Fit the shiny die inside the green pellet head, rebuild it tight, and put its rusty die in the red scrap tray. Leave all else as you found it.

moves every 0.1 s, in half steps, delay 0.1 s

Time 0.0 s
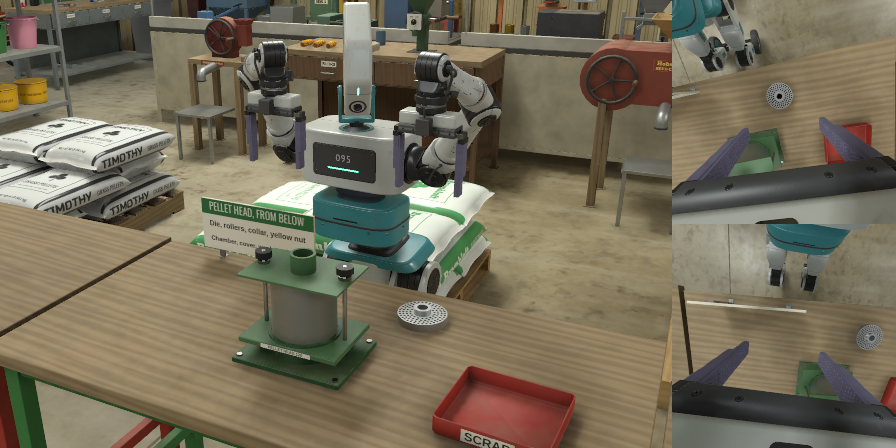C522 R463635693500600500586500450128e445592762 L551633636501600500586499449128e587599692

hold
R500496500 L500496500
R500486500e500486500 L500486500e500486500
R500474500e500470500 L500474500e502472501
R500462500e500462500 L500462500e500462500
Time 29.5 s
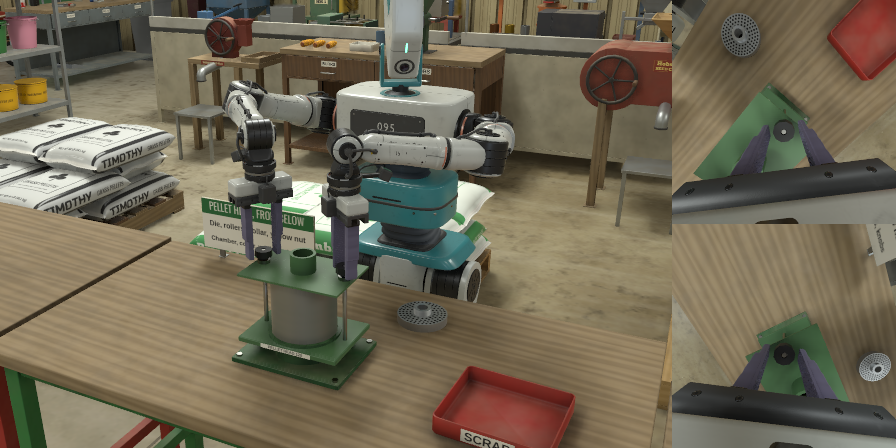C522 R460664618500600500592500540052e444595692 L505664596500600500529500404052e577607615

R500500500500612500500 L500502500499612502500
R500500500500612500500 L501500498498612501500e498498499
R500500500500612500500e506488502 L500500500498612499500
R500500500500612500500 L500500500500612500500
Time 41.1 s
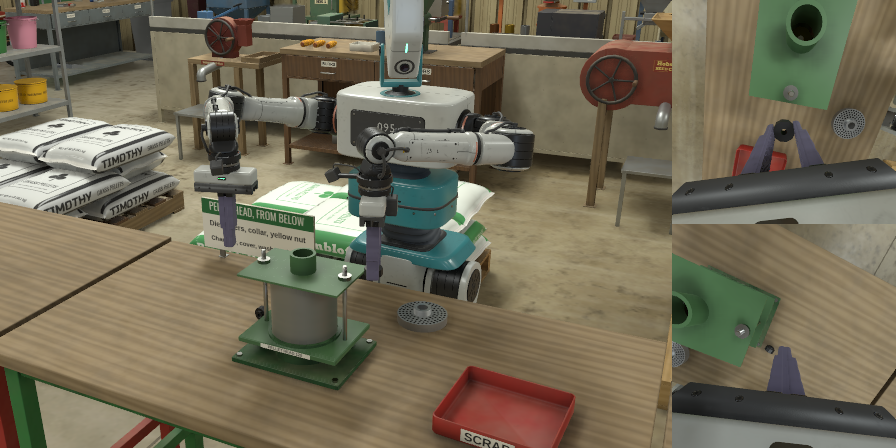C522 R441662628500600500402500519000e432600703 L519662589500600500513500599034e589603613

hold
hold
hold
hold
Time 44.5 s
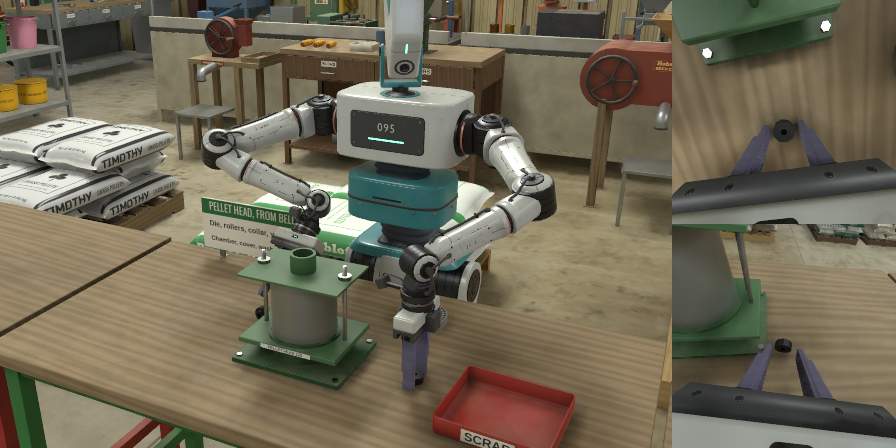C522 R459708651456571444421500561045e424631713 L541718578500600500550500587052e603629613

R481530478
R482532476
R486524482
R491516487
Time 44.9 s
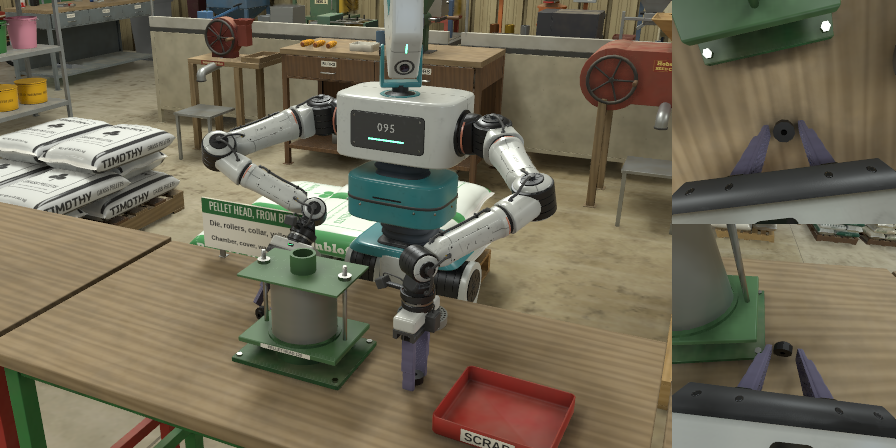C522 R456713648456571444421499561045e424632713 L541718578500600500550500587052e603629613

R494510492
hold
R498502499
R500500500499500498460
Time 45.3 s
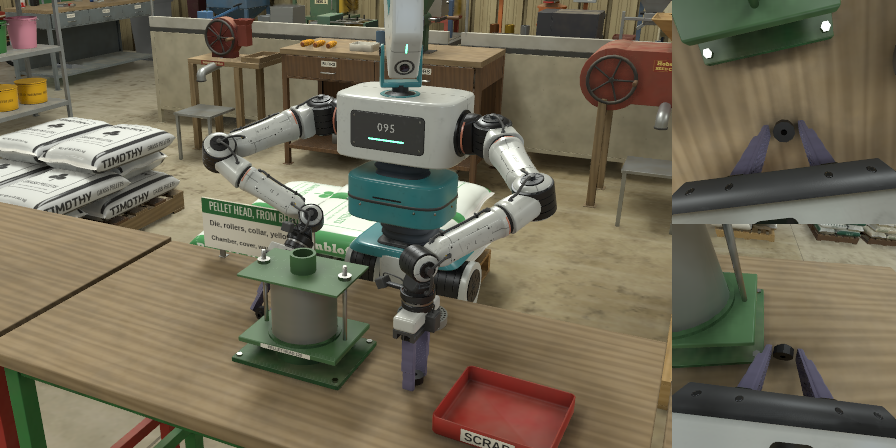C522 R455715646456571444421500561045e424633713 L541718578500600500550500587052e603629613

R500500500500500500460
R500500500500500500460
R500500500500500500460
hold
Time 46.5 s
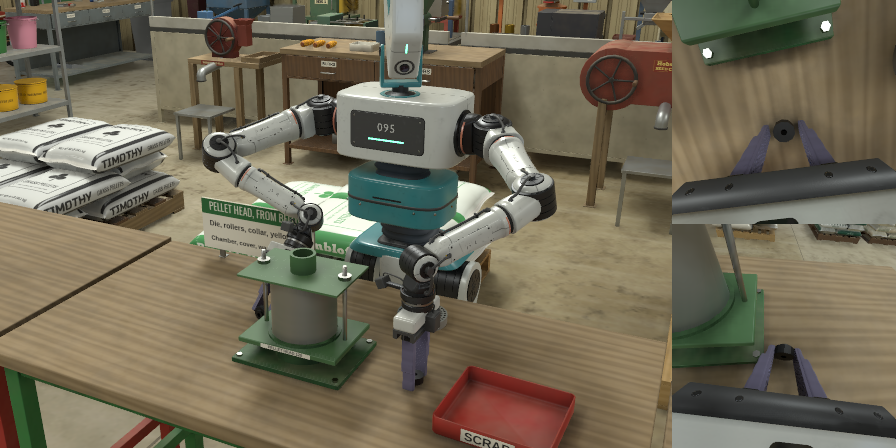C522 R455714646457571444421500561034e424632713 L541718578500600500550500587052e603629613

R497426503508514492500
R493426502516526486500
R490432499522536479500
R488438497524540473500
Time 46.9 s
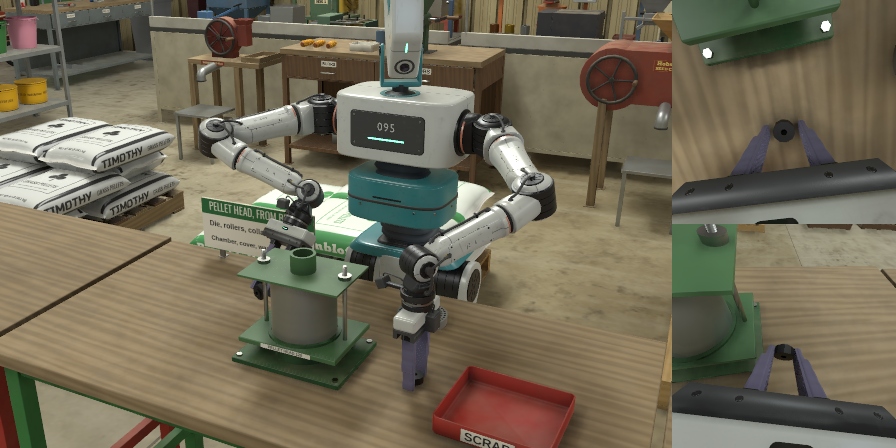C522 R454699646456577454428501570034e422622713 L541718578500600500550500587052e603629613

R488446499523542471500
R484452498519542468500
R483454495515542467500
R477458494514542466500
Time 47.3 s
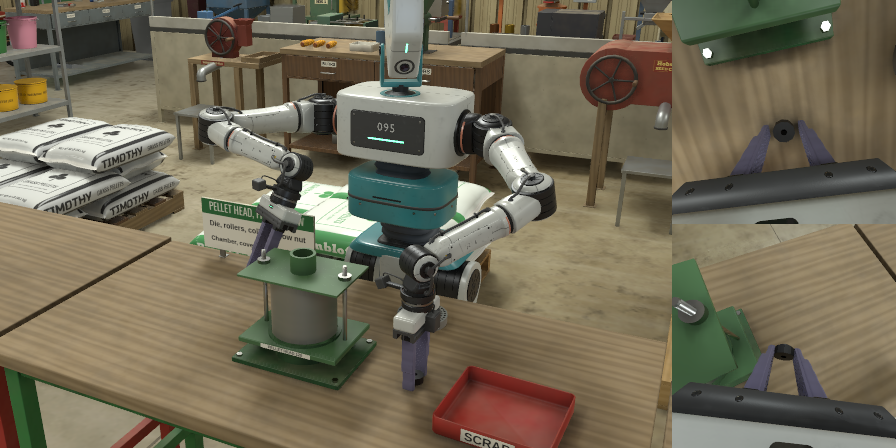C522 R451686646464591481453500589034e423615712 L541718578500600500550500587052e603629613

R473464492510542465500
R467472491508542465500
R464480488506542464500
R463490485502542463500
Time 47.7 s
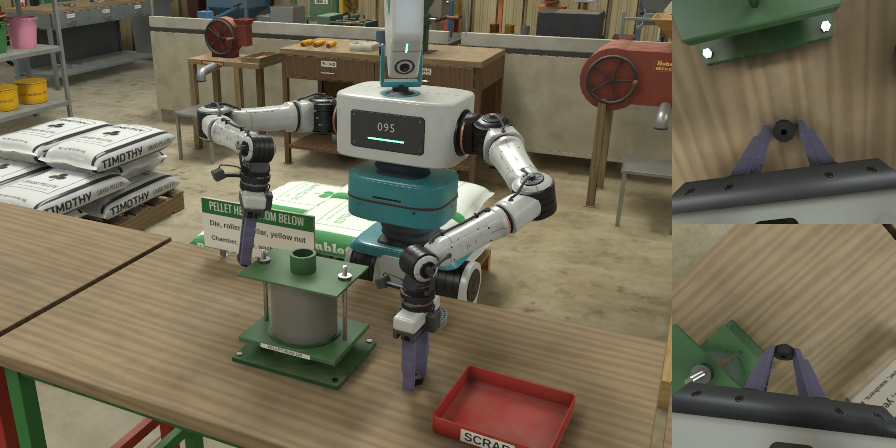C522 R445678644487599498484500599034e422614713 L541718578500600500550500587052e603629613

R458500486498544464500e491510518 Le500498500
R460512487495544465500
R464522486493542467500
R468532487489542466500
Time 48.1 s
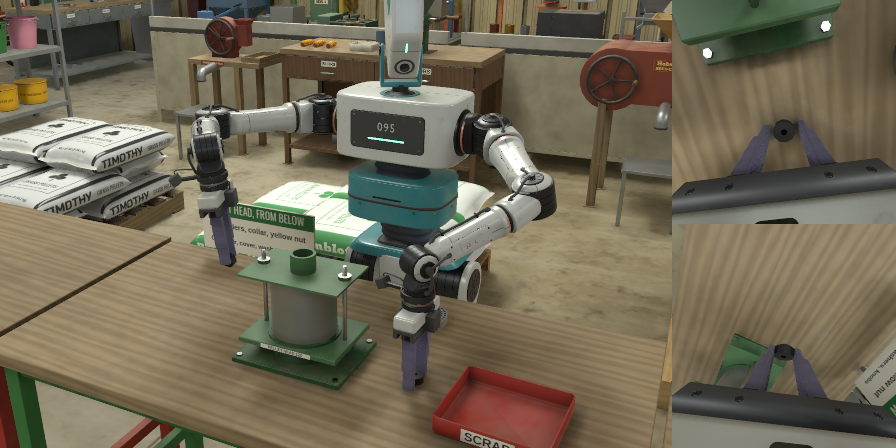C522 R437677641515599497518500598034e420616717 L541718578500600500550500587052e603629613

R472538490486542467500
R475542491484542469500
R479546492482542468500
R481552493478542469500
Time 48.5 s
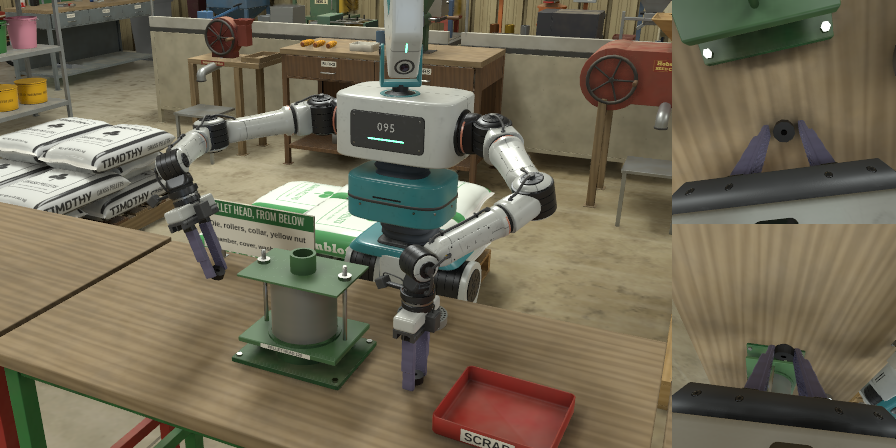C522 R430686638536591480548500587034e417625726 L541718578500600500550500587052e603629613

R483556493476542473500
R487562494475540477500e498540568
R491568495477534479500e504540559
R493568496485520487500e507536527
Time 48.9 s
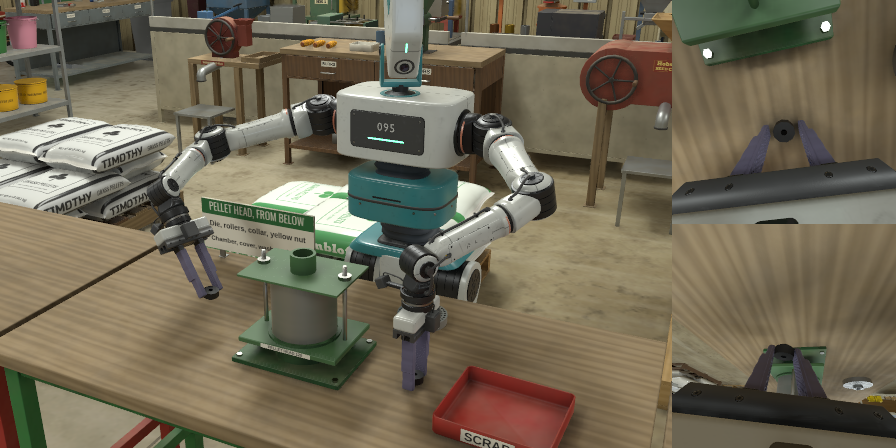C522 R427698637544576452574500568034e416635740 L541718578500600500550500587052e603629613

R495560496495508496500
R498544499
R500530500
R498518499
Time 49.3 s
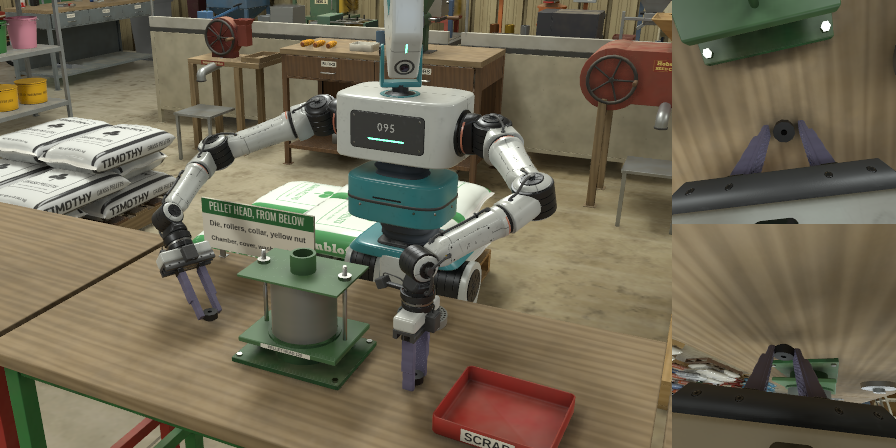C522 R425711636543570443580500560034e417642743 L541718578500600500550500587052e603629613

R500514500
R500510500
R500508500
R500504500
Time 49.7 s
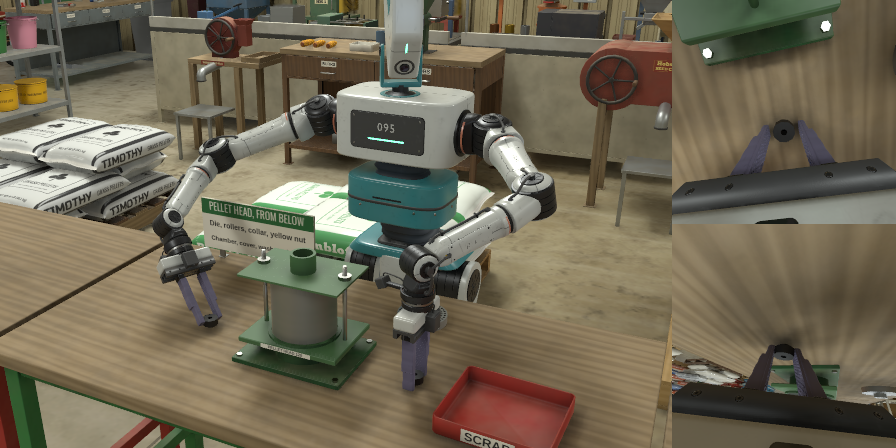C522 R425714636543570443580500560034e418644742 L541718578500600500550500587052e603629613

R500504500
R500506500
R500506500
R500504500
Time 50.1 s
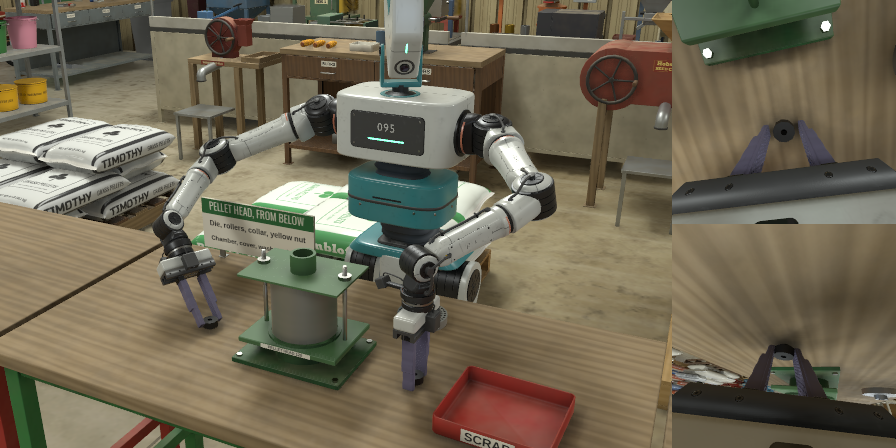C522 R425716636543570443580500560034e418644742 L541718578500600500550500587052e603629613

R500504500
hold
hold
R499504502502500501518
hold
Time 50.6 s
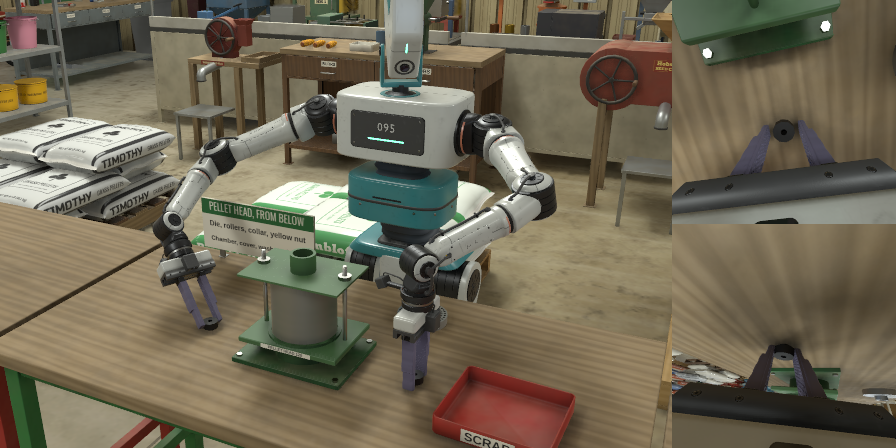C522 R425716636543570443580500560034e419645742 L541718578500600500550500587052e603629613

hold
hold
R500500500
hold
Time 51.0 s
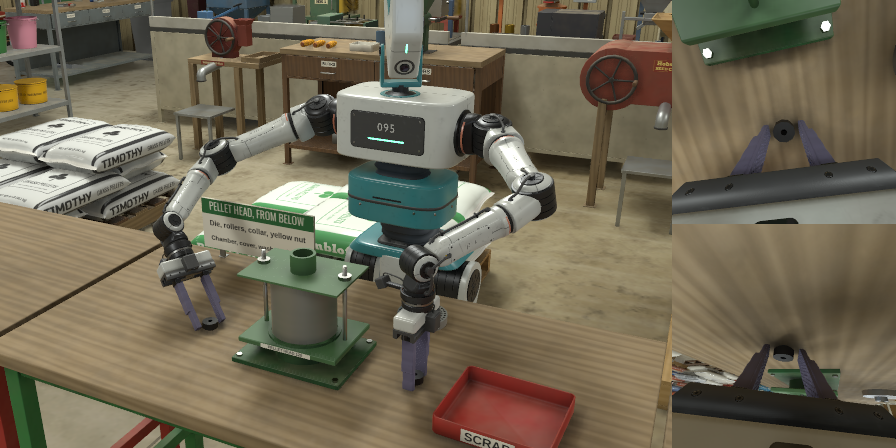C522 R425717636543571444580500560052e419645742 L541718578500600500550500587052e603629613

R497492503505500504500
R490480514516500511500
R487472517528500520500
R493474510541498530500
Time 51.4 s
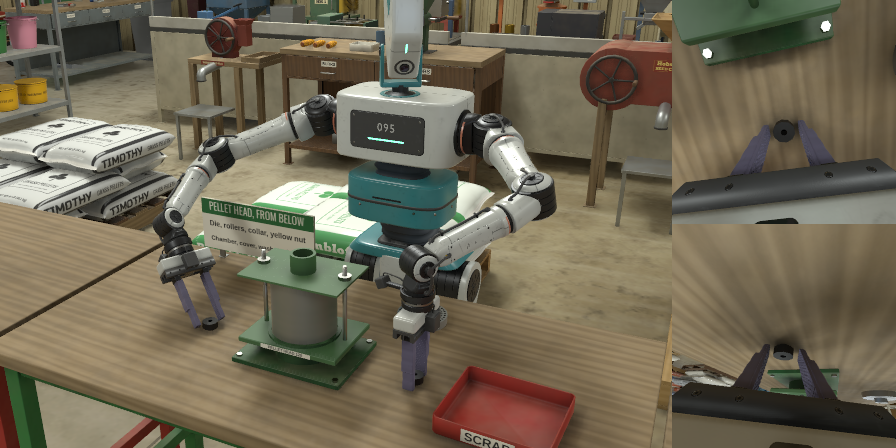C522 R424715637540575448580500560052e418642742 L541718578500600500550500587052e603629613

R499482502550498537500
R504486495551500539500
R505488491547500538500e527456389
R505488489543500533500
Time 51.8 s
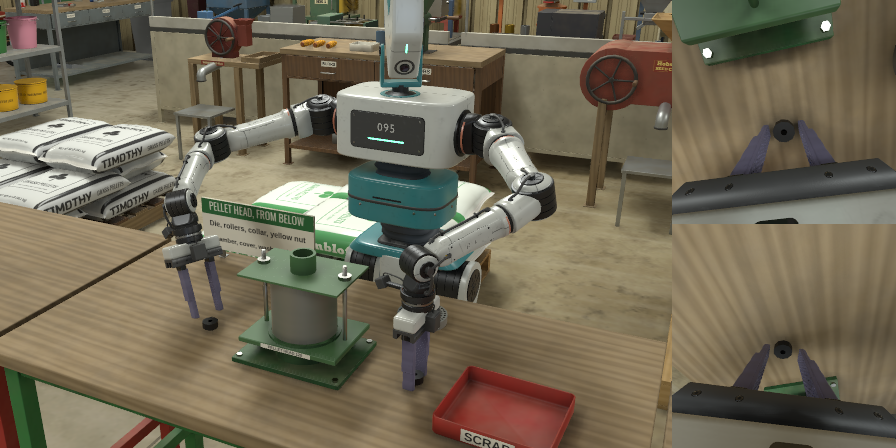C522 R424710638518596477579499561052e418632727 L541718578500600500550500587052e603629613

R507490490531502523500
R505496495514500510500
R500498500503500503500
hold
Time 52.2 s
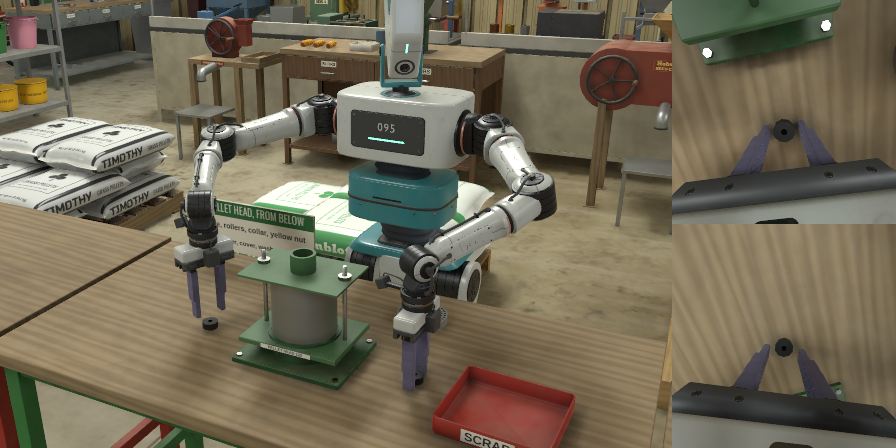C522 R425708636500600500580500560052e424626710 L541718578500600500550500587052e603629613

hold
R505474495500498500492 L500476500499502502500
R512442493 L498450499498502501492
R524416488498498499500 L496422501498504499500
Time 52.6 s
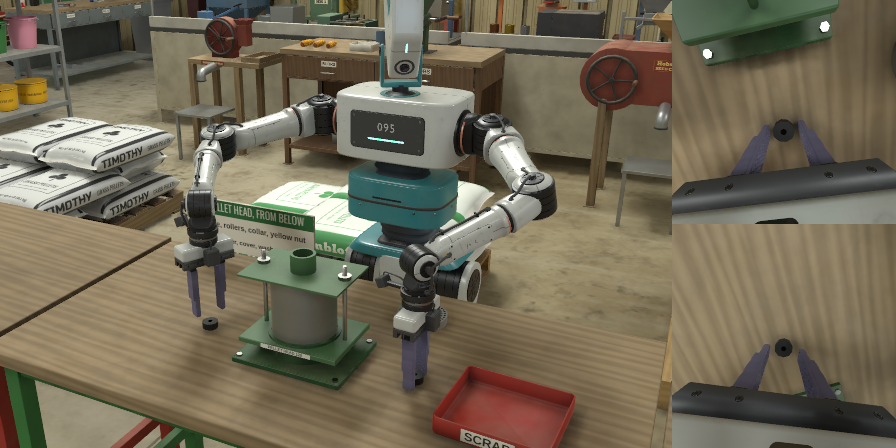C522 R425706636500600500580500561052e424625710 L541716578500600500550500586052e604628613

R534406482 L490404506500510500500e507456498
R543404479500496500500e507472490 L482396512502512501500e499450498
R551406475e519458468 L473400515502512501500e487456496
R556412472502496499500e527450464 L464404519501514498500e476462497
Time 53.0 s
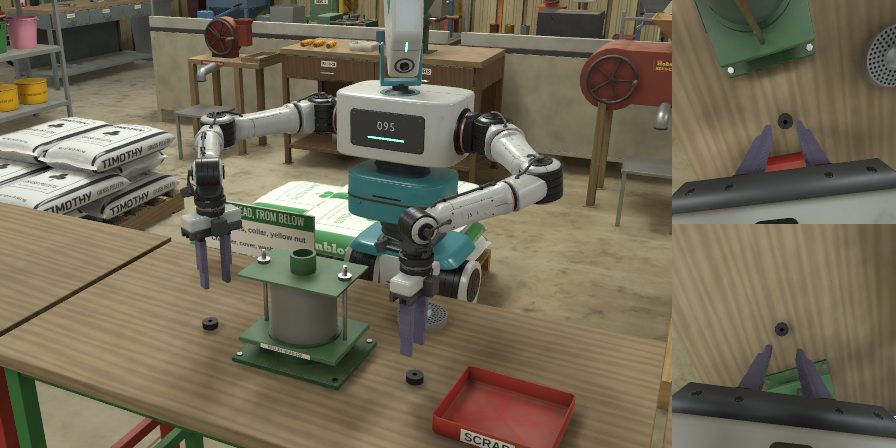C522 R432686633500600499578501562044e425618708 L538696579499600499555501583044e606619613

R559410469e532452461 L456406523501516498500e467458499
R562418470500498500500e536460460 L448412529502516501500e459462499
R565422466500496500500e543460458 L442414529500516500500e451460503
R568432465e548464455 L439422533500514500500e445462505
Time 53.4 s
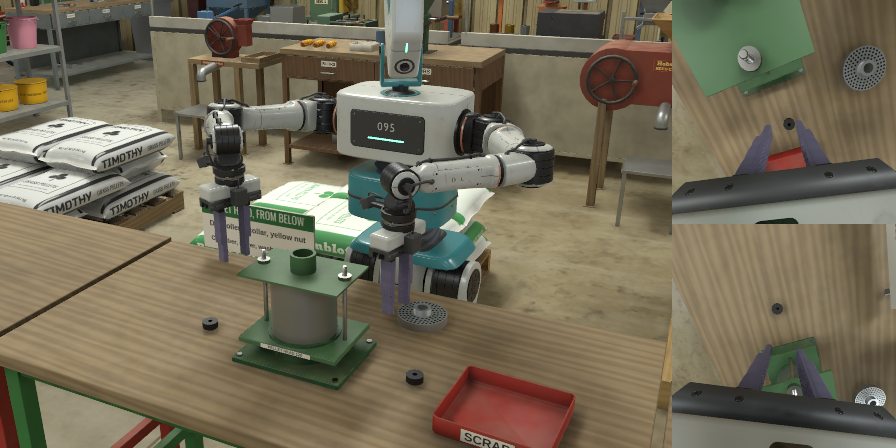C522 R445667626500600500577500564044e432607700 L529676585499600500565501576044e599610612

R567448467500498500500 L432428535500514500500
R551480475 L427438538500514500500
R531514484 L427454538500512500500
R515536492 L442482529500508500500
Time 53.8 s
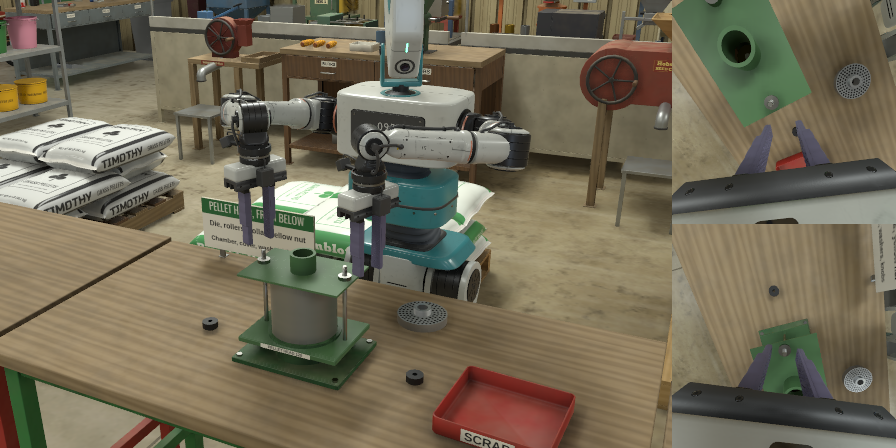C522 R459656620500600500576500565044e442602692 L514659592500600499573501569044e585603614

R505546497 L461508520500506500500
R501540498 L483530510
R500528500 L496542501
R500520500 L501538498
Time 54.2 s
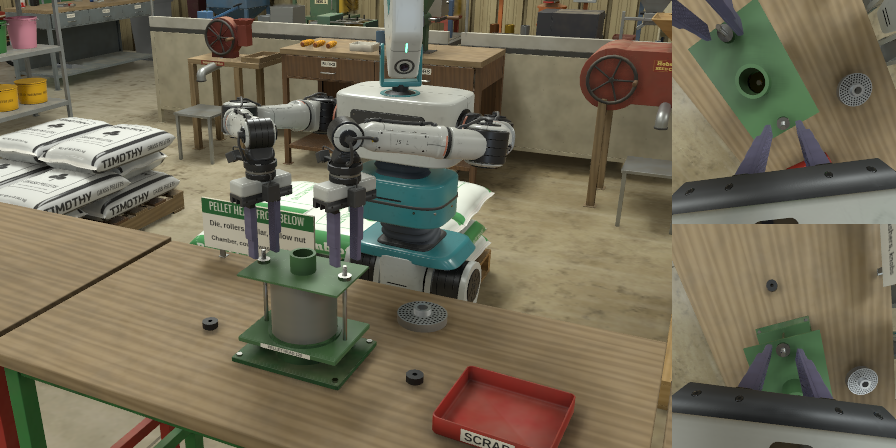C522 R461663619500600500576500565044e442606691 L505658597500600499576500565044e577603616

R498514499 L500528500e507508498
L500520500e504502499
R500502500 L500514500
L500508500
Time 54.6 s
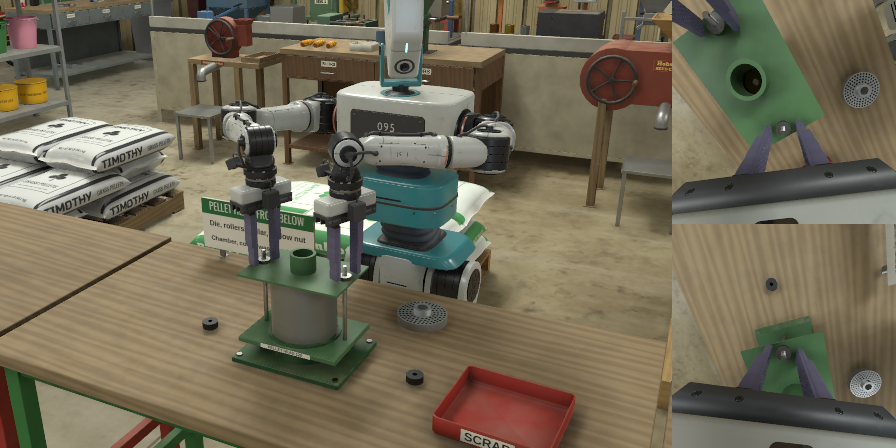C522 R461667619500600500576500565044e441608691 L505666597500600499576501565044e578605615

hold
hold
R500500500500498500460 L500500500500500500460
R500500500500498500460 L500500500500500500460
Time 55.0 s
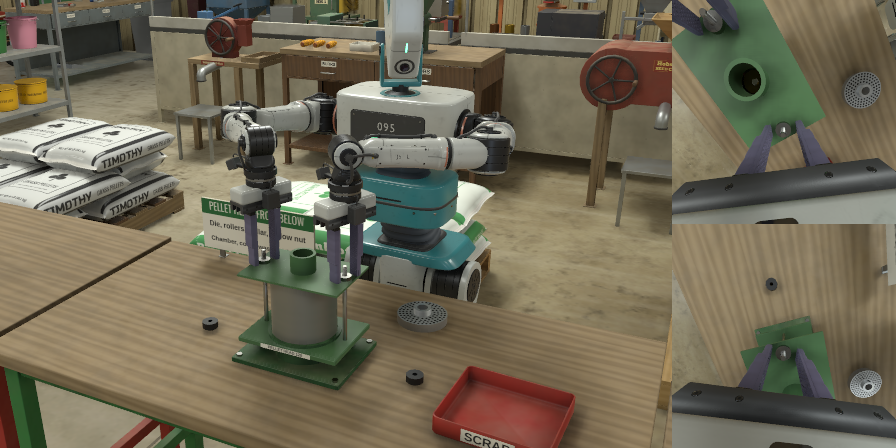C522 R461667619500600500576500565044e441608691 L505667597500600499576501565044e578606615

R500500500500500500460 L500500500500500500460
hold
R500500500500500500470 L500500500500500500460
hold
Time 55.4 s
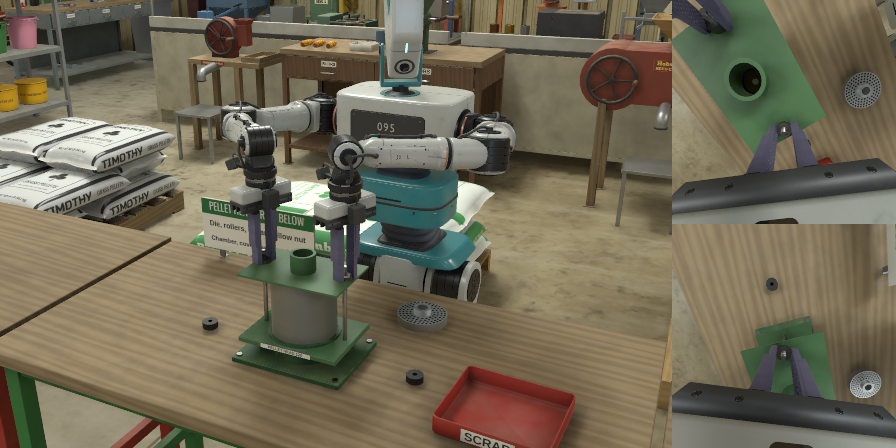C522 R461667618500600500575500566025e441608691 L505667597500600499576501565025e578606615

hold
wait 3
R500488500 L500486500
R500472500 L500472500
R500458500 L500458500
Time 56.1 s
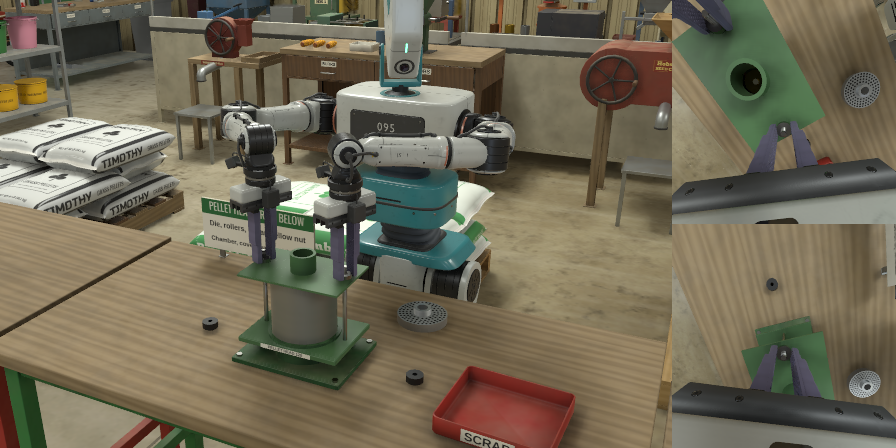C522 R461666618500600500575500566025e441608691 L505666597500600499576501565025e578605615

R499452502e509468498 L502452501
R493458510 L513454499
R485472523 L528464497
R472500542 L551490497
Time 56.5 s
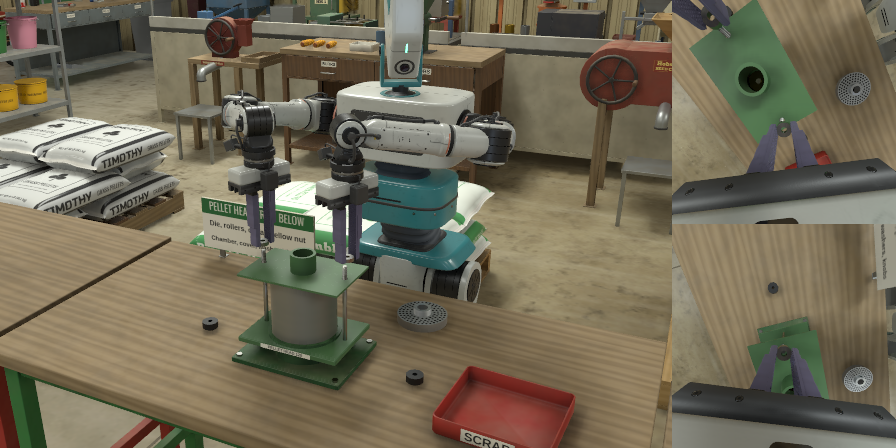C522 R460657620500600499575500566025e442602691 L507656596500600499576501565025e578601616

R461528558 L571520497
R457550565 L582544496e587522487
R457562565 L585556495502500499500e587524493
R458570561 L583564494e584528498
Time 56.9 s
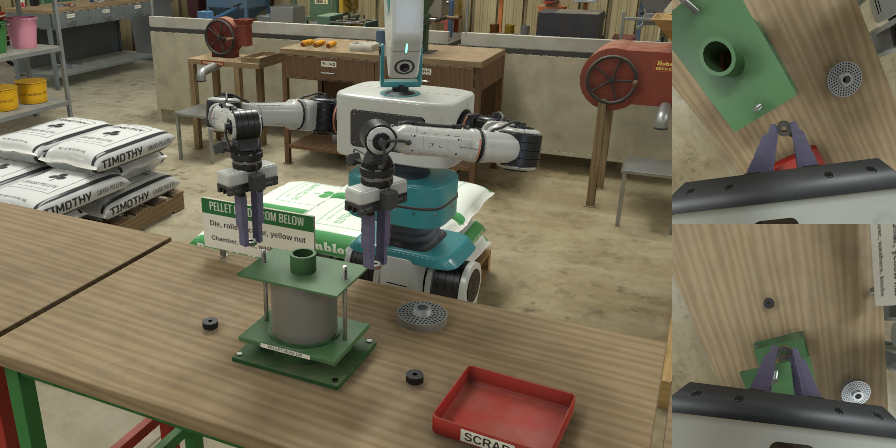C522 R451664632500600499575501566025e430605702 L523661596499600499576501565025e593603613

R461576560 L580568495
R464578554 L578568497
R467580551 L578570497
R468584547e476530547 L576572496
